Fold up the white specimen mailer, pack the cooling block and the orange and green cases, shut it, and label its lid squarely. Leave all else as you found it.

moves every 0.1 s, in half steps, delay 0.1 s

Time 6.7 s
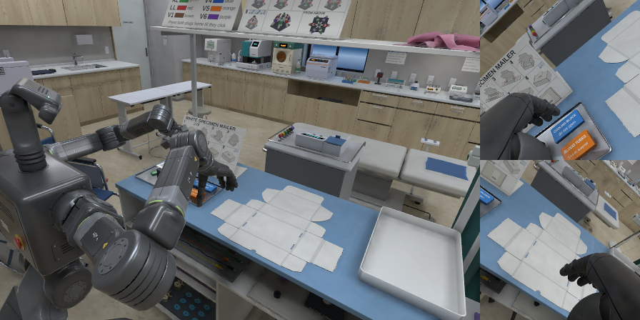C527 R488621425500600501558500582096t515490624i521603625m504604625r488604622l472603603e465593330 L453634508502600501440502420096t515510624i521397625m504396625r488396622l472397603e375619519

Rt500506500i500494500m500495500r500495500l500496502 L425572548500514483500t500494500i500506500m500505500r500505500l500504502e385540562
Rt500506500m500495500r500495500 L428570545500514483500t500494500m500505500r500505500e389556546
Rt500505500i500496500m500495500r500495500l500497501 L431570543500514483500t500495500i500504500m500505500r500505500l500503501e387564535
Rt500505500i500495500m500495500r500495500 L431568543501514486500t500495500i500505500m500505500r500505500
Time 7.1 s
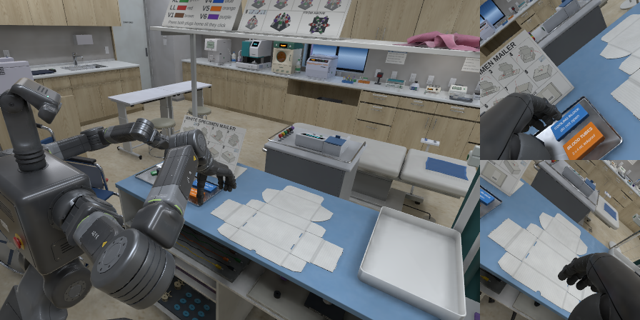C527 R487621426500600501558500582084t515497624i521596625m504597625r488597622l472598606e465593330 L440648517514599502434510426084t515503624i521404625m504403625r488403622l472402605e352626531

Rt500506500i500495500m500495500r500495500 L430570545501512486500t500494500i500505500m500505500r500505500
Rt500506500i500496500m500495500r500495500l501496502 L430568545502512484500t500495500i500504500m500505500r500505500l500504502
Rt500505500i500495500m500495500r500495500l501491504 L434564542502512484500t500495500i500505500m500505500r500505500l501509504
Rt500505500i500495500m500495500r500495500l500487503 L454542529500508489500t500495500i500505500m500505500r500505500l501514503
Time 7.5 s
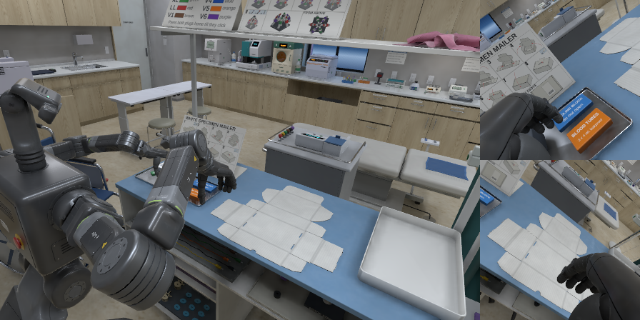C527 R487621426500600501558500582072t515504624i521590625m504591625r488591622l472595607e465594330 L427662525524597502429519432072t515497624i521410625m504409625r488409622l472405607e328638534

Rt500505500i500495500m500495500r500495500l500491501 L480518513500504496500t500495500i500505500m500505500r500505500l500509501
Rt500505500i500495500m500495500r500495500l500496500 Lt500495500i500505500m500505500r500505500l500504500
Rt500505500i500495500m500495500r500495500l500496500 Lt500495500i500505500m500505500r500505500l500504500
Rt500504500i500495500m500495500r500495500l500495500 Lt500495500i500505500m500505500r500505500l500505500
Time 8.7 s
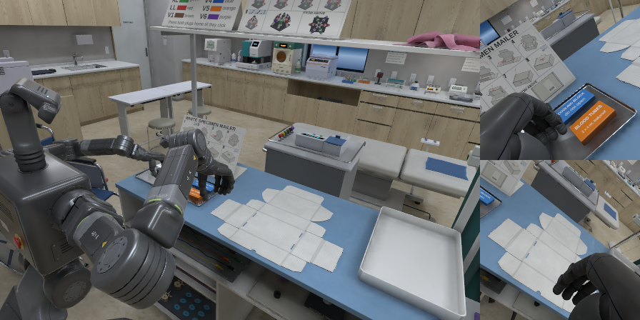C527 R487621426500600501558500582037t515520624i521571625m504572625r488572622l472571609e465593331 L423666528527596501428521434037t515480624i521429625m504428625r488428622l472430609e318642533

Rt500504500i500495500m500495500r500495500l500495500 Lt500496500i500505500m500505500r500505500l500505500
Rt500504500i500495500m500495500r500495500l500495500 Lt500496500i500505500m500505500r500505500l500505500
Rt500505500i500495500m500495500r500495500l500495500 Lt500495500i500505500m500505500r500505500l500505500
R500500504t500505500i500494500m500495500r500495500l500495500 Lt500495500i500505500m500505500r500505500l500505500
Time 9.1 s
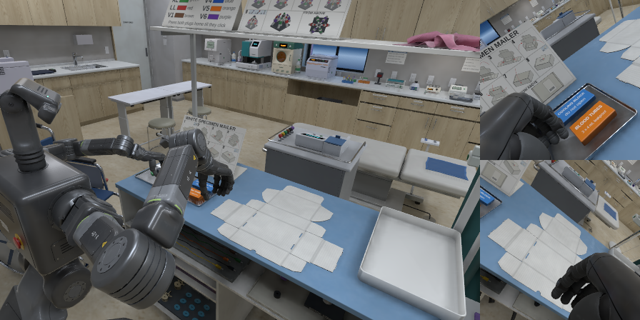C527 R487621426500600501558500582024t515525624i521564626m504565625r488565622l472563609e465593331 L423666528527596501428521434024t516475624i521436626m504435625r488436622l472437609e317641533

R503506508502502501500t500505500i500494500m500495500r500495500l500495500e509510504 Lt499495500i500506500m500505500r500505500l500505500
R510514513503502503500t500505500i500494500m500495500r500495500l500495500e520524508 Lt499495500i500506500m500505500r500505500l500505500
R516524519505502504500t500505500i500494500m500495500r500495500l501494500e530536512 Lt500495500i500506500m500505500r500505500l500505500
R523534529506502507500t499505500i500494500m500495500r500495500l501494500e538544517 Lt500495500i500506500m500505500r500505500l500505500
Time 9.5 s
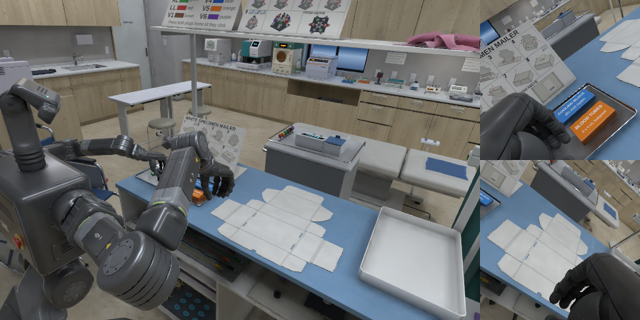C527 R489623428498600503559499581011t516531624i521556626m504558625r488558622l472557609e468597332 L423666528527596501428521434011t515469624i521444626m504442625r488442622l472443609e317642533

R524542537508502507500t499505500i500494500m500495500r500495500e546556525 Lt500495500i500506500m500505500r500505500
R524550548508504507500t500505500m500495500r500495500e553566534 Lt500495500m500505500r500505500
R522558558508502507500t500505500m500495500r500496500e556572544 Lt500495500m500505500r500504500
R517566571508502507500t500505500e558576555 Lt500495500
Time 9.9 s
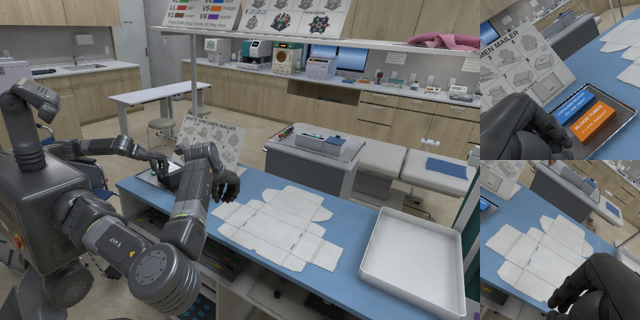C527 R493631435493600507560498580000t515537625i521551626m504553626r488553622l473553609e475605336 L423666528527596501428521434000t515463625i521449626m504447626r488447622l472447609e317641533

R508568583508500507500t500505500e556580565 Lt500495500
R495572593508498507500t501506498i500497499m500498499e554582575 Lt500494498i500504498m500502499
R484572604507496505500t502515495i499492497m500496498e549578588 Lt502485494i499509496m500504498
R470568613507494503500t501513495e544574601 Lt502485494
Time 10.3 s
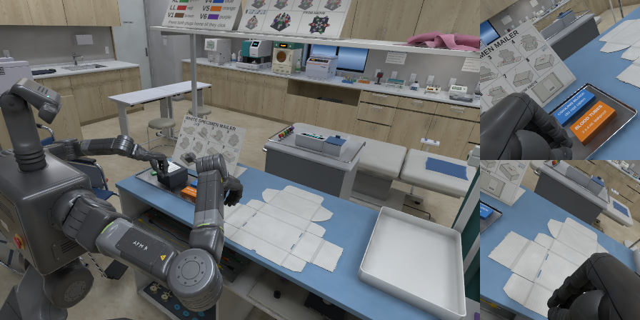C527 R493647454487598512559498580000t515541624i521551626m504549625r488551622l473553609e488625353 L423666528527596501428521434000t515458624i521449625m504451625r488449622l472447609e317641533

R456564620508492501500t501508497i500495498m500499499e536572609 Lt501492497i500505498m500502499
R444558620507492499500t501502499i500497499m500501500e528564614 Lt501498500i500503499m500499500
R432550617508490497500m500500499e519552615 Lt501499499i500502499m500500499
R420540614509488495500i500497499m500499500e510546614 Lm500501500
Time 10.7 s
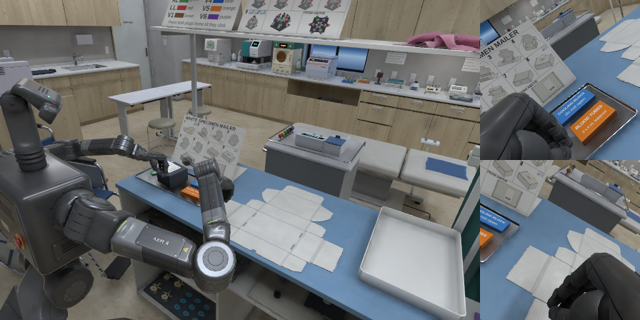C527 R485658474486598515555495583000t515542624i521551626m504550625r488551622l473553609e493635369 L423666528527596501428521434000t515458624i521449626m504450625r488449622l472447609e317642533

R415532606509488493500i500497499m500499500e503538611 Lm500501500
R411524598510488491500e496534606
R414518586510488491500t500503499e491528598
R416510574510488491500e487522585
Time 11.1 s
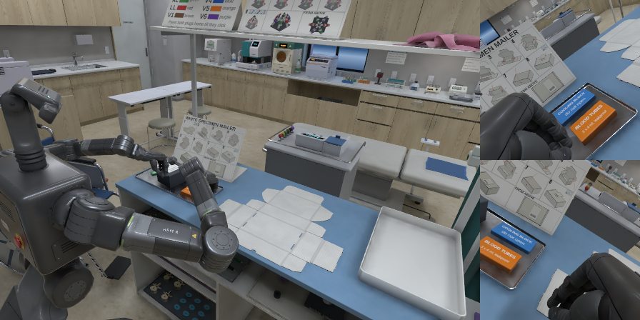C527 R469664494489597519548488587000t515541624i521551626m504549625r488551622l473553609e493643391 L423666529527596501428521434000t515459623i521449625m504451625r488449622l472447609e318642533

R424508562509488493500e486516574
R436504548509490495500e488508558
R449502536506492496500
R463500522506496496500
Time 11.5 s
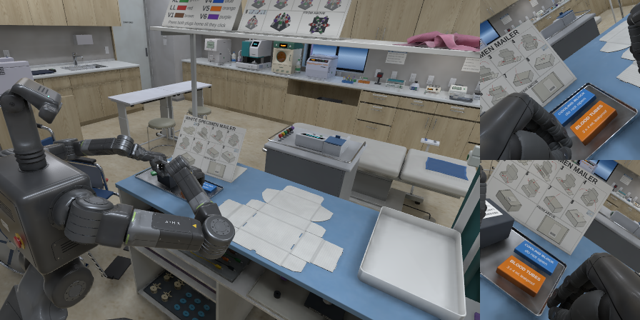C527 R455666506491597524541482589000t515541624i521551626m504549625r488551622l473553609e491646406 L423666529527596501428521434000t515459623i521449625m504451625r488449622l472447609e318641533

R478498511503498497500
Lt501496500i500503500
hold
hold
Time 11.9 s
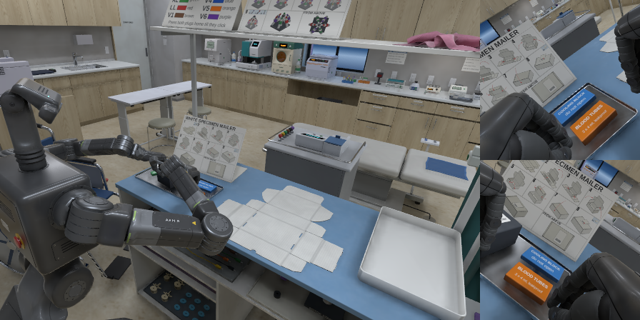C527 R451666508492596525539479590000t515541624i521551626m504549625r488551622l473553609e489647411 L423666529527596501428521434000t515459624i521449626m504451625r488449622l472447609e317642533

Rt501504499
Lt501498499
hold
hold
R500498496 Lt501496499
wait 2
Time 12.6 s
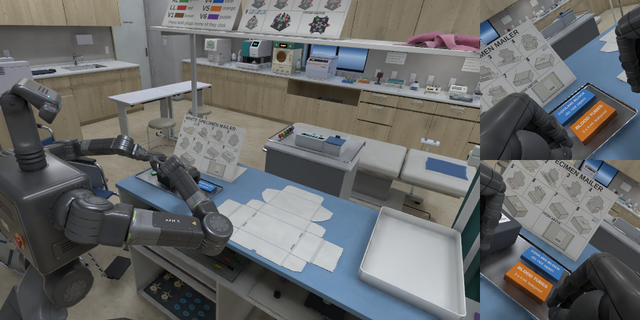C527 R452666508492596525539479590000t515541624i521551626m504550625r488551622l473553609e489647410 L423666529527596501428521434000t515459624i521449626m504451625r488449622l472447609e317642533

Rt500503499
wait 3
Rt501503499
hold
B500497500
B501490500
R501498496 B502481501
B503472501
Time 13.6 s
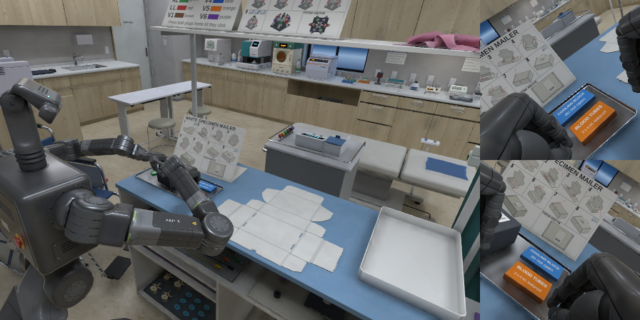C527 R452666508493596525539479590000t515541624i521551626m504549625r488551622l473553609e491647410 L424666528527596501428521434000t515459624i521449626m504451625r488449622l472447609e319642533

B504464501
B505456501
B505449501
B506444501
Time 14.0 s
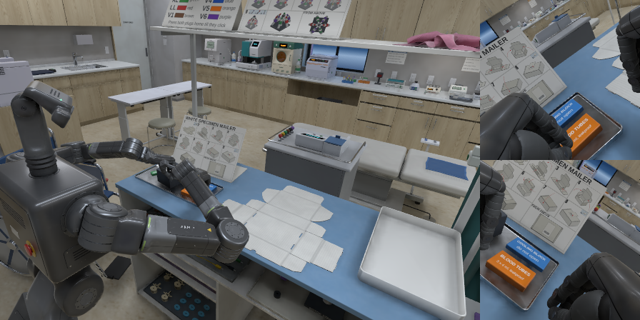C527 R468666499492596525539479590000t515541624i521551626m504549625r488551622l473553609e508647400 L439666520527596501428521434000t515459624i521449626m504451625r488449622l472447609e336642523

Lt500497499 B506439501
B507435502
B507433502
B507431502
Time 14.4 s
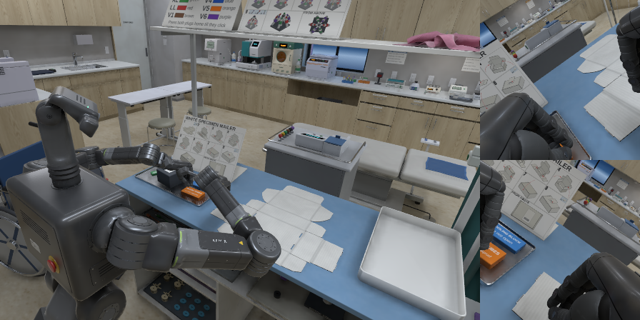C527 R487666488492596525538479590000t515541624i521551626m504549625r488551622l473553609e525647391 L458666509527596501429521433000t515459624i521449626m504451625r488449622l472447609e352642513

B507430501
B507432501
B507433502
B507436502
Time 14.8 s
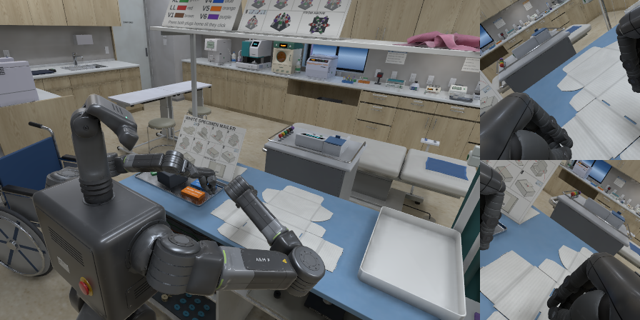C527 R512666474492596525538479590000t515541624i521551626m504549625r488551622l473553609e551647377 L484666495527596501429521433000t515459624i521449626m504451625r488449622l472447609e378642499

B507440502
B506445501
B505451501
B504459501
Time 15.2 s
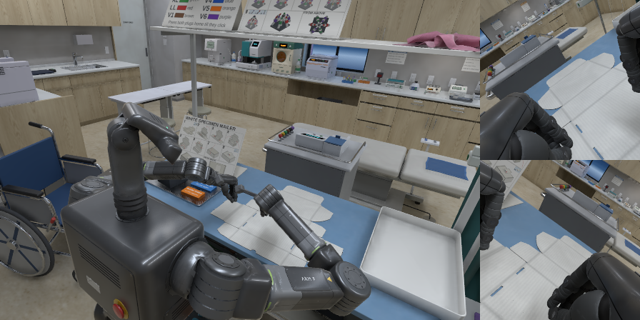C527 R535666462492596525538479590000t515541624i521551626m504549625r488551622l473553609e573647366 L506666483527596502429521433000t515459624i521449626m504451625r488449622l472447609e399642486

B503466501
L493498501 B503474501
B502483500
B501491500
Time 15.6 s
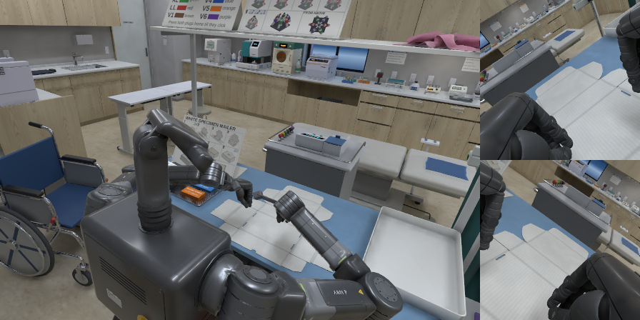C527 R547666455492596525537479590000t515541624i521551626m504549625r488551622l473553609e586647359 L519666475527596502429521432000t515459624i521449626m504451625r488449622l472447609e412642479

hold
hold
hold
hold
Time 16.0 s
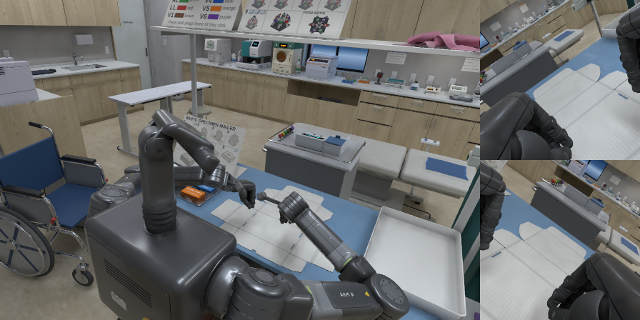C527 R549666455492596525537479590000t515541624i521551626m504549625r488551622l473553609e589647358 L520666475527596502429521432000t515459624i521449626m504451625r488449622l472447609e414642477

hold
hold
hold
hold
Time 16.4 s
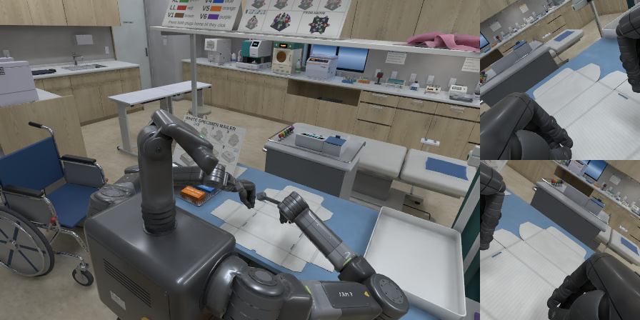C527 R549666455492596525537479590000t515541624i521551626m504549625r488551622l473553609e589647358 L520666475527596502429521432000t515459624i521449626m504451625r488449622l472447609e414642477

hold
hold
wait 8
R498526499 L499528497
R500556500 L501556498
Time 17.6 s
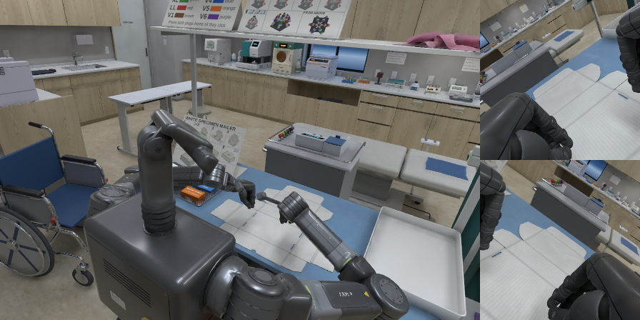C527 R549666455492596525537479590000t515541624i521551626m504549625r488551622l473553609e589647358 L520666475527596502429521432000t515459624i521449626m504451625r488449622l472447609e414642477

R500578500 L501578498
R500576500502498501500 L501576498
R500578500 L499578497
R500576500 L499576497e494532487
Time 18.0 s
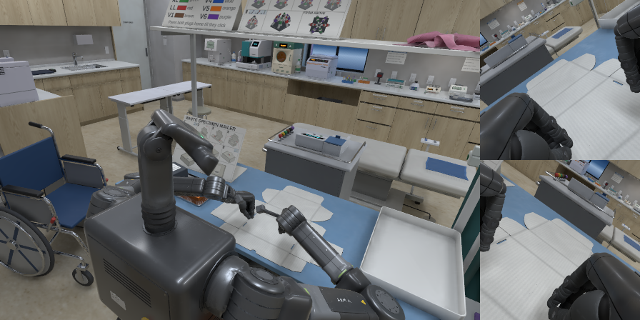C527 R549682455491596525537479591000t515541624i521551626m504549625r488551622l473553609e586655354 L521682475527596502429521432000t515459624i521449626m504451625r488449622l472447609e413650474

R498576499e488530487 L499576497
R498572499e487526488 L499574497
R499556497 L498558499
R499536497 L498536499
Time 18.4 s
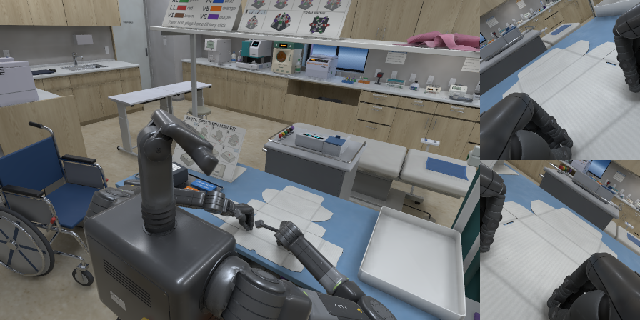C527 R549695455491596525537479591000t515541624i521551626m504549625r488551622l473553609e585659352 L521695474527596501429521432000t515459624i521449626m504451625r488449622l472447609e412654472

R499518497 L498518499
R499514497t501509497i499494497m500498499 L499514497t501491496i499506497m500501499
R499516497t503523490i498486494m501494498 L498514499499498502500t503477490i498514494m501505498
Rt505535480i498479489m501490495 Lt505465480i498520489m501509495
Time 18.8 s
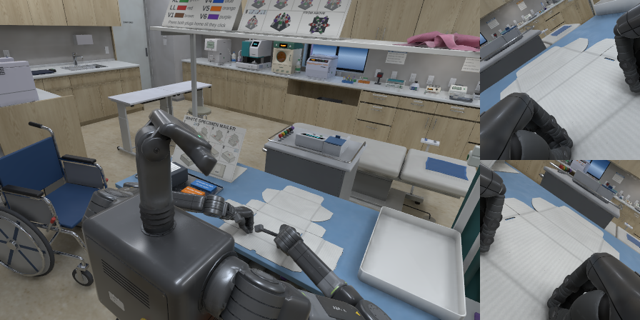C527 R549697455492596527536478590000t515542624i521551625m504550624r488551622l473553609e583661351 L521697475528596503429522433000t514457623i521449625m504450624r488449622l472447609e412656471

Rt506534480 Lt506466480i498521489
R497514497t506532481i499478489 Lt506468481m500509496
hold
R490514487 L492512488
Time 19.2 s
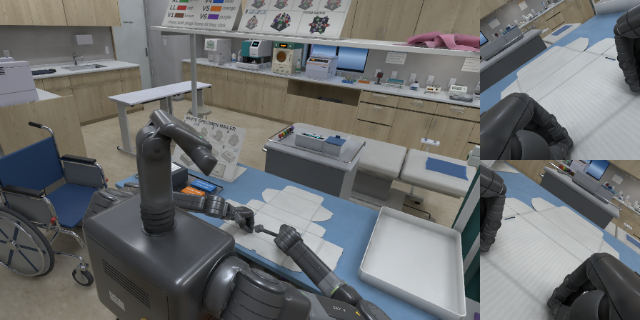C527 R549697455492596527536478590000t514547622i522551626m505549624r488550621l473553609e583661351 L521697475528596503430522432000t514452622i522449625m503451624r488450621l472447609e412657471

R480514470 L477512471t506472483
R467512452 L467512454m503508496
R464512445t505527485i497480491m500492496 L461512446t505480489i497520491m503508497r500504500l501504500
R464512445t503519489i497482492m500493497r500494500l500496500 L463512447t503488493i498515494m502506498
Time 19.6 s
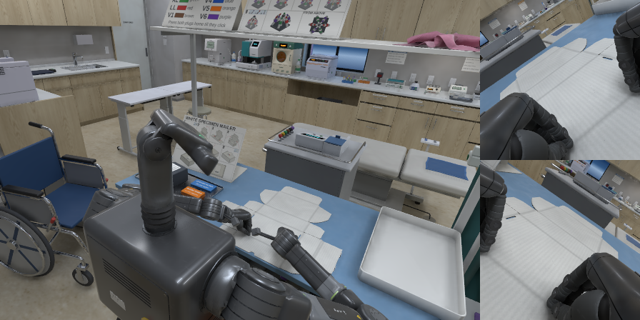C527 R546697450492596527536477590000t514547622i522551626m505549624r488553622l473553609e583662348 L517697470528596503430523432000t514450621i522449625m504451624r488449622l472447609e410658470

R465512447t502511494i499487495m500495499e498508473 L462512448t501496497i499511496m500503499
R473498459t502508495i499489496m500497499r500496499l500498500e502500484 L470498462t501496497i502510497m499501499r500502500
R486474477t501501498i499498499m499503500r500502499l499505500e509488499 L484472481t501503499i503504499m499495500r500497500l499495500e494484509
R491454494496508499500t499492501i498507501m500508501r500505500l499510501e504490523 L500460500497506503500t499510501i500494501m499491501r500497498l499494500
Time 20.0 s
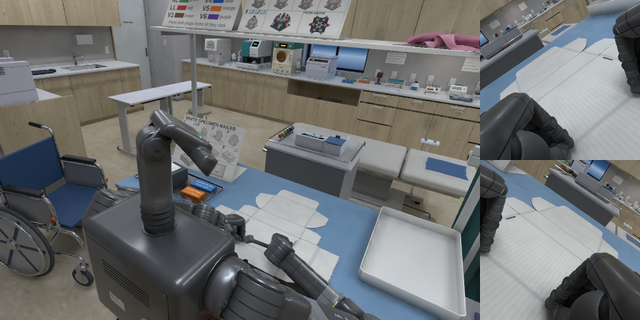C527 R540696441492596526536479591000t514544622i523549625m503549624r487550622l472550609e584663344 L511696461527596503430521432000t514454621i523450626m504452624r487450622l473450609e406659469

R487448501498518488500t499485501i501517502m500514501r501508499l499517501e491500550 L514466514499518504500t499518502i501485502m499488502r500484501l499485501
R478462500499528480500t500483501i501520502m500513500r501510499l500512500 L518488520500528504500t500520501i501481502m500483501r500482500l500484500
R474476496502530479500i500516501m500512501l501506499 L518496520502536505500t500519501i501479501m500483500r500481500l499483500
R475486492504526480500t501494501i499507499m500507501r500510500l501505499 L516498515501538507500t501518501i499480499m501483500r500483499l501483499
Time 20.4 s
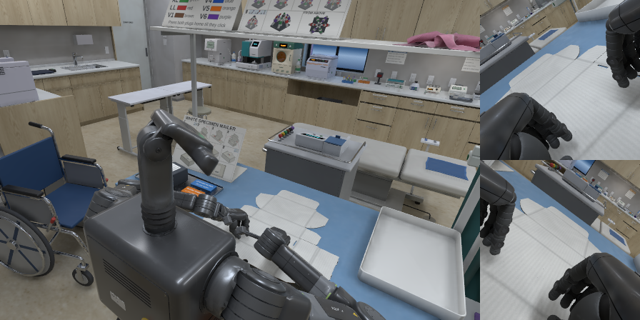C527 R538688441505596526547474584024t513526623i523567627m503565625r488561621l472566610e580665354 L514692464524597499419519444029t513476623i523433628m503432626r487431622l472431610e406652472

R478492489503520482500 L516496513501540507500t501517501i499482498m501483500r501487500l501481500
R484496487503514486500i499499499m501501500 L515498510500540506500t501517500i499482498m501482500r500484500l501485499
R486496488504508489500t501501500i499499499 L515498510500540504500t501515500i499485499m500484500r500484500l501489498
R486498486506504491500m500500499 L515498510502540505500t500509500l500492497
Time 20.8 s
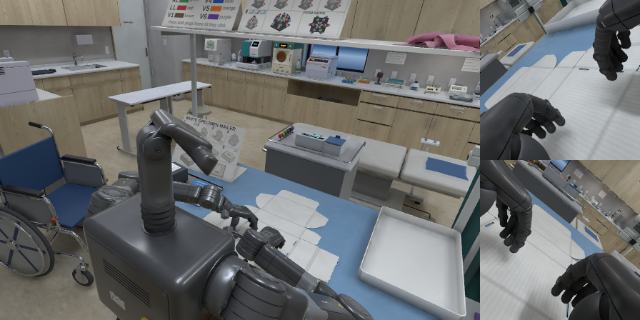C527 R535688440517595527553468579029t514525624i522568626m504568626r488568621l472570609e576668360 L517692466519598494408516465068t514495624i522412626m504413626r488414622l472412609e407647475

R487500484507502492500t501501500m500499499 L516498509502540505500
R487502480509500493500 L516498509501540507500t500500501i499500499
R486504477509500493500 L514498508501540507500
R484504474509500493500e499506493 L513498510501540507500
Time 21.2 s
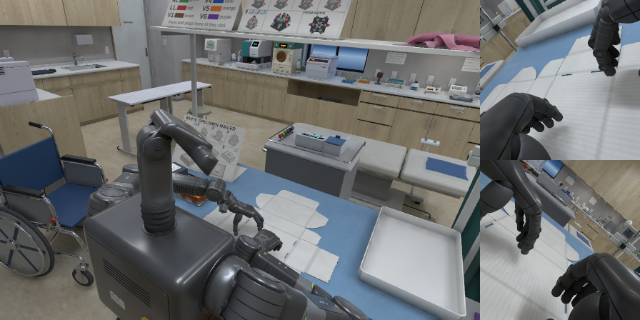C527 R533688437522592532552461576027t515526624i521568625m504567625r488568621l472570609e574670360 L520692468513599491401512491080t514501624i521406626m504406626r487405621l472404607e411641477

R483504474509500495500 L514500508502540505500
R483504474509500493500 L514500508502540505500e542492504
R483504474509500495500 L515498506502542505500
R481506473509500493500 L515498506501542507500
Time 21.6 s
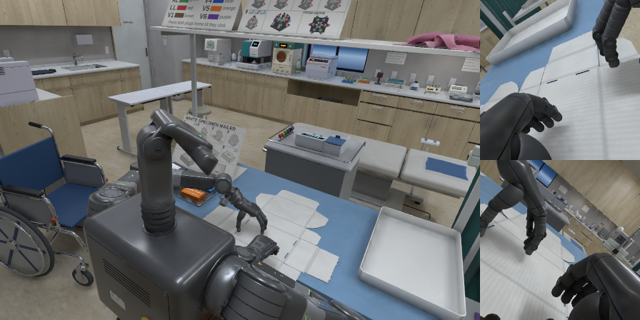C527 R529689432526589538550454573027t515526624i521568625m504567625r488568621l472570609e573672358 L523693470505599489402507520079t515500625i521406625m504406626r487405621l472404607e420639478

R481506473509500493500e484524485 L515498506501542507500
R481506471509500493500e482528480 L515500506501540507500
R481506471509500495500e482528475 L514498508502540505500
R486504477508500497500e485522479 L511498504502532505500
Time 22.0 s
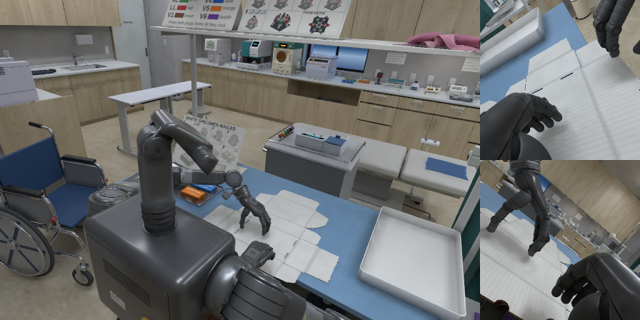C527 R526690427530585544548447570027t515526624i521568625m504567625r488568621l472570609e570677354 L525693472498599489411503546079t515500625i521406625m504406626r487405621l472404607e431640478

R490502487503500497500 L506498502
L500498500502506501500
R498498499 L498498499
hold
